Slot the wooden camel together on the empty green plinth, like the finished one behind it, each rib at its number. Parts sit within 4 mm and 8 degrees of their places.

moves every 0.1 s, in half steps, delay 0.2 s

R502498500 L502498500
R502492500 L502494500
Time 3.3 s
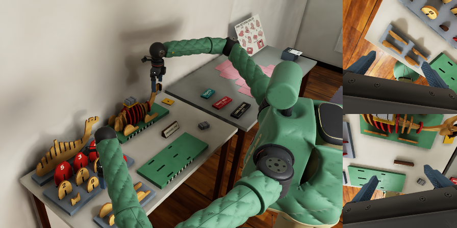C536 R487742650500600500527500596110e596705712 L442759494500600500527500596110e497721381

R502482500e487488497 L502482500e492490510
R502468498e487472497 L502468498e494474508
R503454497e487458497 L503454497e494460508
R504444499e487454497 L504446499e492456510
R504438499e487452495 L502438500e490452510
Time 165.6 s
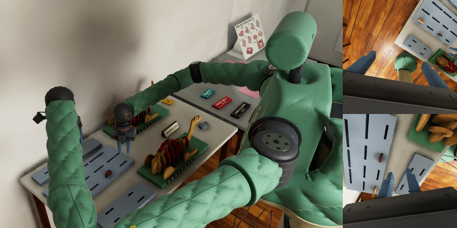C536 R449772544500600491599499488030e541710637 L418694460500600500533500595110e467656344

R408546430506540501500
R409544432506536501500
R411546432506530499500
R411546434504526499500
R411546434502520502500
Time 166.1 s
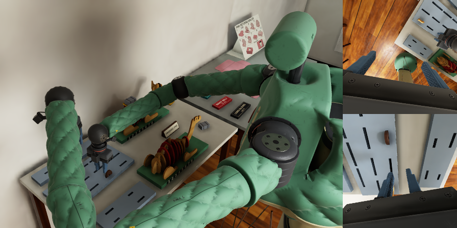C536 R422786524500600498588499453030e516719604 L418694460500600500533500595110e467656345

R419542442502512502500
R441534456502506502500
R463526473
R485514495
hold
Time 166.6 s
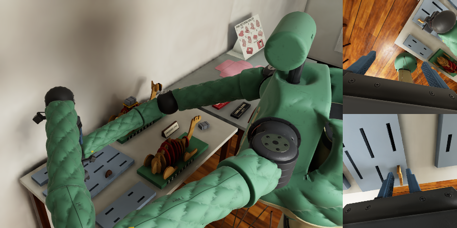C536 R401798508501600500581500442030e504720579 L418695460500600500533500595110e466656345

hold
R503496503
hold
hold
R503496503
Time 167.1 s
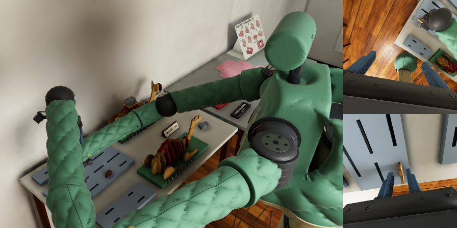C536 R400799507500600500581500442030e504720578 L419694461500600500533500595110e467656345

R503496505
hold
hold
hold
R502498502
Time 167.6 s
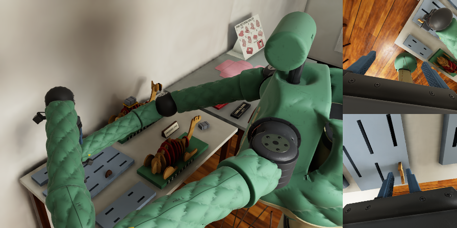C536 R400799508500600500581500442030e504720579 L419694460500600500533500595110e467656345

R502502502
R502514502
R504526501
R504536501
R504538501498502500500
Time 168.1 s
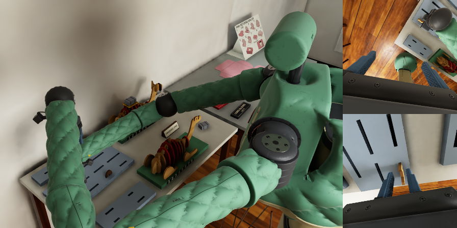C536 R400802508500600500581500442030e504722577 L419694460500600500533500595110e467656345

R502534502
R502524502500500500470
R504512499
hold
hold
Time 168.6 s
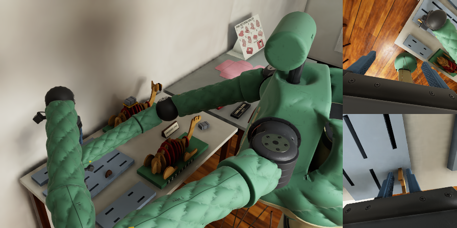C536 R400811508500600500581500441030e505725574 L419694460500600500533500595110e467656345

hold
hold
R502490502
R502472502
R504452501
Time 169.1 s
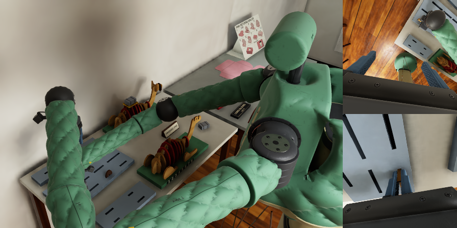C536 R400811508500600500581500441007e505724575 L419694460500600500533500595110e467656345

R505434503
R517422513500498500500
R540414534500494498500e514482554
R568420554498488498500
R588438572498480500500
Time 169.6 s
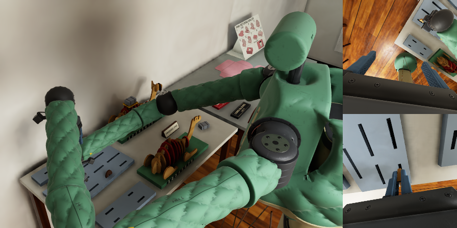C536 R404795511500600500582500443007e506719585 L418694460500600500533500595110e466656345

R599458582500474500500
R600470582500470498500
R603470583500464498500
R600472580500462498500
R603472583502462498500
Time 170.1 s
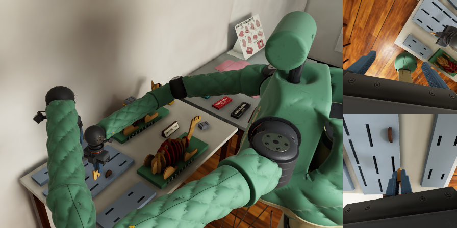C536 R428783530499600499593501464007e522715616 L419694461500600500533500595110e467656345

R602474581500462498500
R602474581500462498500
R603474583500462498500
R603474583500462498500
R603474583500462498500
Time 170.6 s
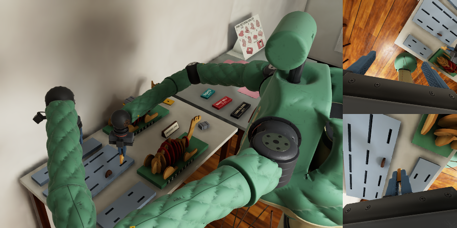C536 R454776552500600500600500498007e544707641 L419694460500600500533500595110e467656344

R600474582500462498500
R603472583500460500500
R603472583500460500500
R603474583500462498500
R601474584500464498500
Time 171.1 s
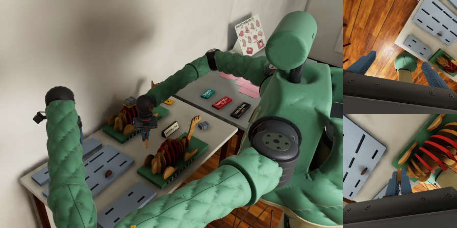C536 R480769573499600499594501533007e572696659 L419694460500600500533500595110e467656344

R600474582500464500500
R600472582500462500500
R600472580500462500500
R600472578502466498500
R602472580502470498500
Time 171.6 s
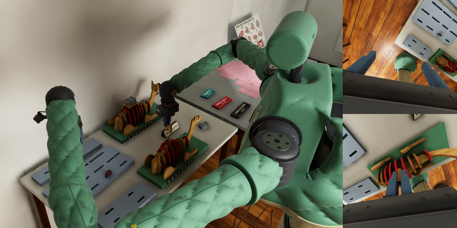C536 R507762595500600499578501563007e606683670 L419694461500600500533500595110e467656344

R598474578500476500500
R598480578500482500500
R585490567500488500500
R557506543
R530516522
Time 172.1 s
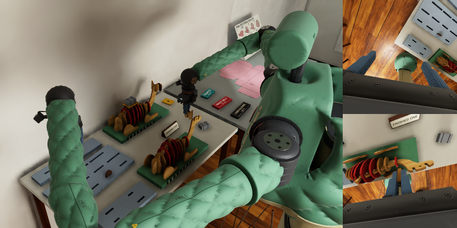C536 R532757615500600499564501577007e640668671 L419694461500600500533500595110e467656345

R510512508
R502502502
hold
hold
hold
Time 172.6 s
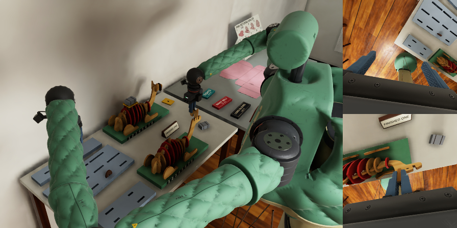C536 R535760619500600499563500577007e645666670 L418695461500600500533500595110e466656345

hold
R501496494
R501498494
hold
hold
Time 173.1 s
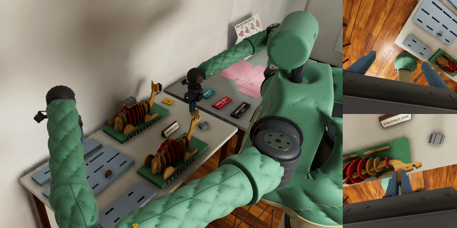C536 R536760618500600499563500577007e644666670 L419694461500600500533500595110e467656345

hold
R502504498502498500500
R502512498
R502514498
R500514498
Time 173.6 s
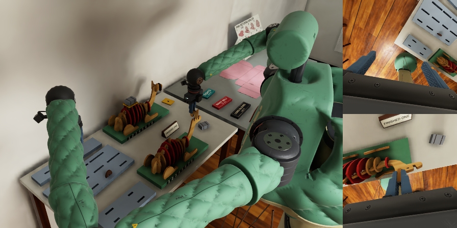C536 R535762618500600500563500578007e644667670 L419694461500600500533500595110e467656345

R502514498
R502518498
R502530498
R502540498
R502530498
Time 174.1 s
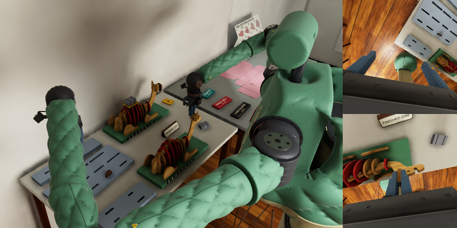C536 R535768618500600500563500578007e642669670 L419694461500600500533500595110e467656345

R502514498
hold
hold
R502498498500500500510
R502498498500500500509
hold
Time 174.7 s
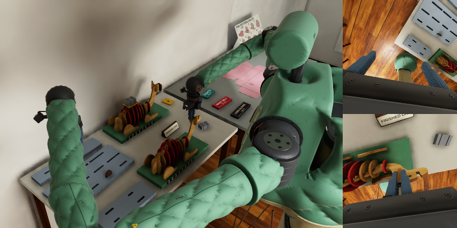C536 R535772618500600500563500578007e641670670 L419694461500600500533500595110e467656345

hold
R502494498
R502476498
R502456498
R502436498
R496428493
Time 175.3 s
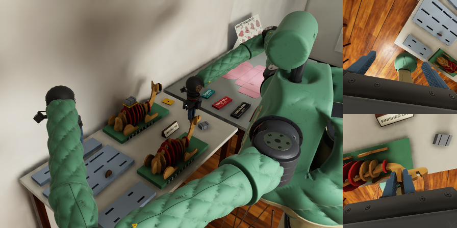C536 R535769618500600500563500578016e642669670 L419694461500600500533500595110e467656345

R470442476500504500500e461504507
R439468458500510500500
R414504446500520500500
R404530438500532500514
R403542434500542500500
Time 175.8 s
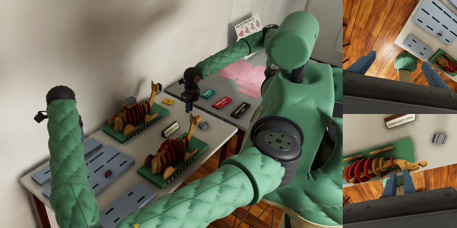C536 R527757613500600500566500575016e630672672 L419694461500600500533500595110e466656345

R405542433500546500500
R405542431502550502500e362564480
R407542433502552502500e367560473
R403542434500552502500
R403544434500550500500
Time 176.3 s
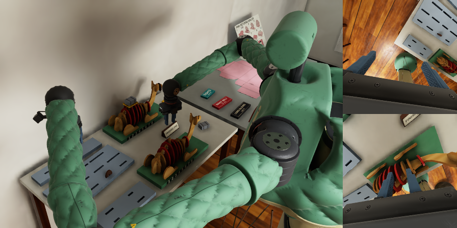C536 R503768598501600500588499547030e604685670 L418694461500600500533500595110e467656345

R404542438500550502500
R404542438500550502500
R406542437500550502500
R405542435500550502500
R406542439500550502500
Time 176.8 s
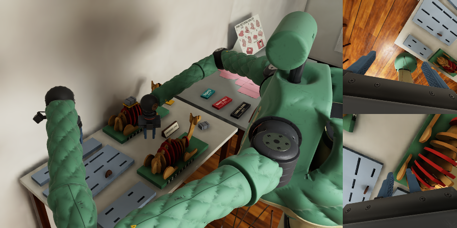C536 R475781579501600500600499497030e568704655 L419694461500600500533500595110e467656344

R402544436500552502500
R406544437500548502500
R406542439500542502500
R410540445500532502500
R417538449500522502500
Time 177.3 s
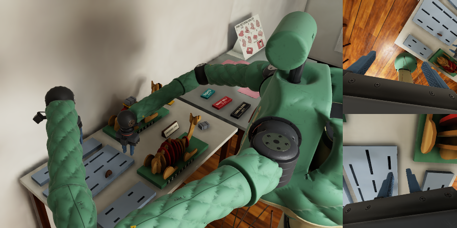C536 R451792564501600500591499458030e550715640 L419694460500600500533500595110e467656344

R440532460500512502500
R464524477
R486514493
R498502500500500502500
hold
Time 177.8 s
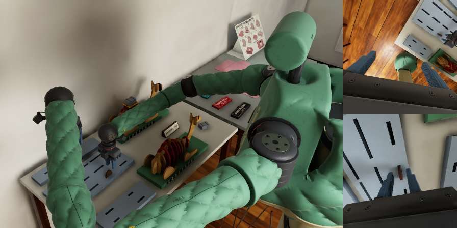C536 R432802551501600500581499442030e534723623 L418695460500600500533500595110e467656345

hold
R502498502
hold
R503498503
R501498506
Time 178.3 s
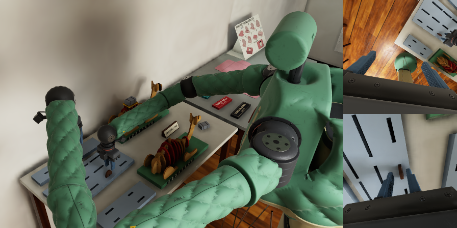C536 R432802551500600500581500442030e534723623 L419694460500600500533500595110e467656344

R503498505
R503498503
hold
hold
R502508500
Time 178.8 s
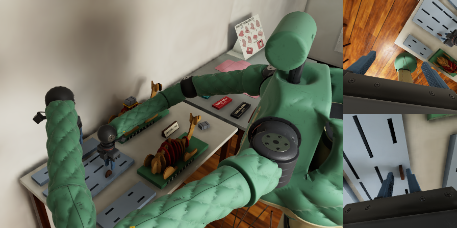C536 R432803552500600500581500442030e534723623 L419694460500600500533500595110e467656344

R504520499
R504532499
R504534499
R504530499
R502524502498502502470
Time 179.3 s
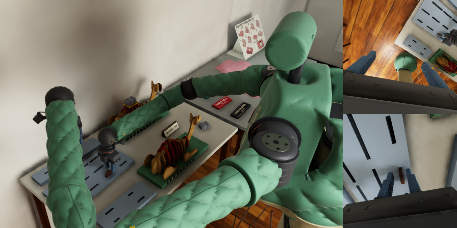C536 R432809551501600500581500442030e534725621 L419694460500600500533500595110e467656344

R502512502
R504504501500500500500
hold
hold
hold
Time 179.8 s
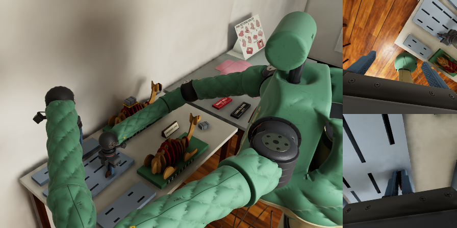C536 R432813551500600500581500441007e535727620 L419694460500600500533500595110e467656344

R502494502
R502478502
R502460502
R505444503
R512434508500498500500
R539428526498494500500
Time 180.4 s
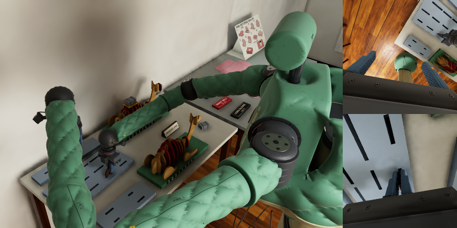C536 R432806552500600500581500441007e535724622 L419694460500600500533500595110e467656344

R570432548500488500500
R592438561500478500500
R597446564500468498500
R602450569500462498500
R601450567500456498500
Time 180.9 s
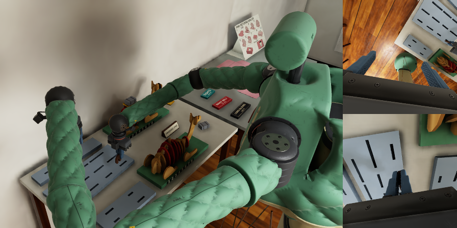C536 R449790563499600500589501455007e549715640 L419694461500600500533500595110e467656344

R599452566500454498500
R599452568500454498500
R599452566500456498500
R599450566500456500500
R599452568500456500500
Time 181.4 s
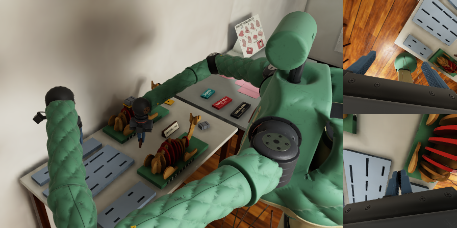C536 R475777580500600500600500493007e573701658 L419694460500600500533500595110e467656344

R599452568500456498500e596440542
R599452568500454498500
R599450566500454498500
R599450566500454500500
R599450566500456500500
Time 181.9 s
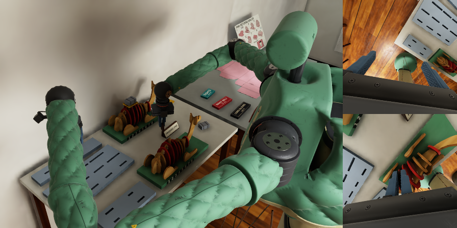C536 R500765598500600500594500534007e602685670 L419694461500600500533500595110e467656344

R599452566500456498500
R598456564500456498500
R601464567500460500500
R601480565500466500500
R591510559502474500500
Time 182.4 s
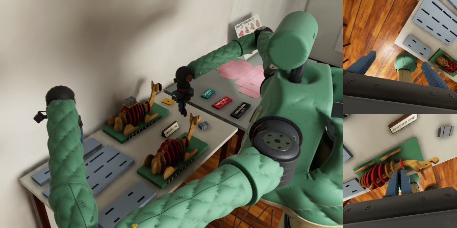C536 R526753616499600499574501568007e637669671 L419694461500600500533500595110e467656345

R574540547502482500500
R545550529500490498500
R519544512500496500500
R502524502
hold
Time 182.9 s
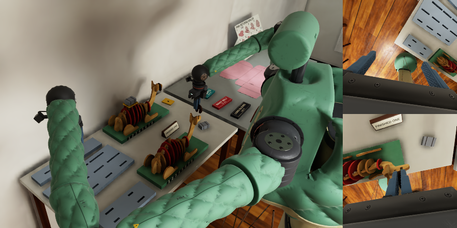C536 R542762627500600499563501578007e653662668 L419694461500600500533500595110e466656345

hold
hold
hold
hold
R499498496
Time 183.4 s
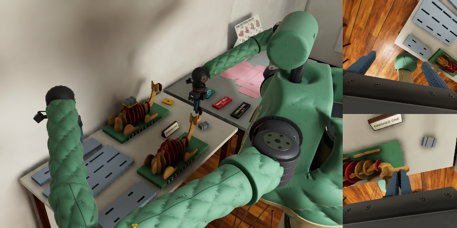C536 R542763627500600500563501578007e653662668 L419694461500600500533500595110e467656345

R499496494
R501496494
hold
hold
R502504498
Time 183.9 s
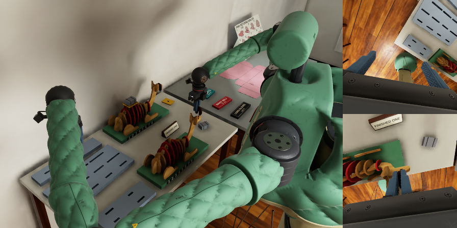C536 R542763626500600500563501578007e653662668 L419694461500600500533500595110e467656345

R502514498502500498500
R502518498
R502516500
R502514500
R502516498
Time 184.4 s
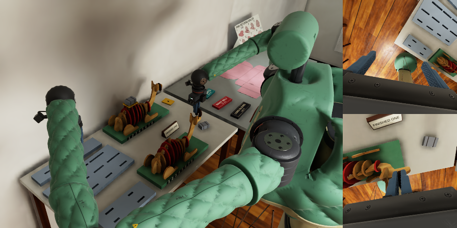C536 R542767626501600500563499578007e651663669 L419694461500600500533500595110e466656345

R501522496
R502528498
R502532498
R503532497
R501524496
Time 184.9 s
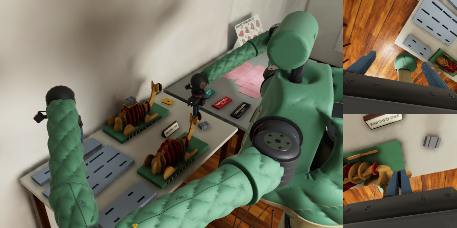C536 R542774626501600500563499578007e649666669 L419694461500600500533500595110e467656345

R500510498
R501502496
hold
hold
hold
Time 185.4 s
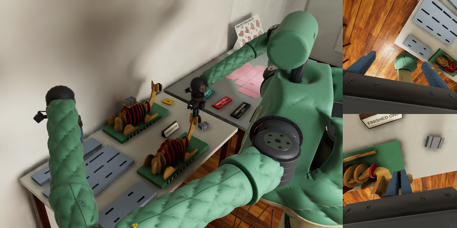C536 R542777626501600500563499578007e647667669 L419694461500600500533500595110e467656345

R502496498
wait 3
R502496498500500500510
R502496498500500500509
hold
hold
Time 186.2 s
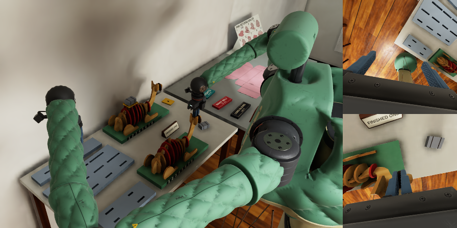C536 R542777626501600500563499578015e648667669 L419694461500600500533500595110e467656345

hold
R502482498
R501460496
R502436498
R500422502
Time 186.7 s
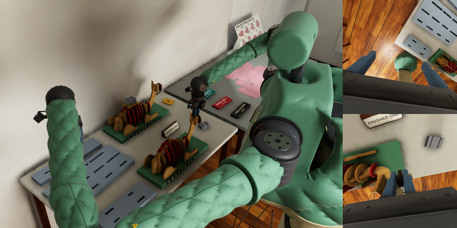C536 R542774626501600500563500578016e649666669 L419694461500600500533500595110e467656345

R489430531500506500500
R477450569498516498500
R466490594495528495500
R462526605492538494540
R462548605492544494540
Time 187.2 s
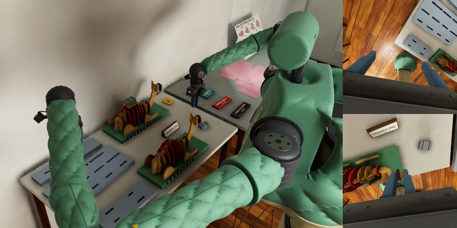C536 R538761639502600498571500570016e652662668 L419694461500600500533500595110e466656345

R465554606490550494540
R464554603490552494540
R465550600490552494540
R465548598491550496525
R463550601489550498500e434536507
